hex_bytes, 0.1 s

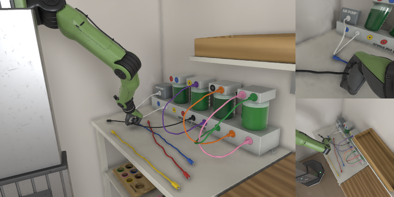R -126 499 1178, -32 93 19, 76 13 63, 0, tips 18 36 106, 19 52 108, 6 45 63, -11 43 56. Base. Camera 508, -2 28 96, 100 6 0

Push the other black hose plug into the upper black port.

7FC8008248027FE7E9FFF800800800800800800800800800800800800800800800
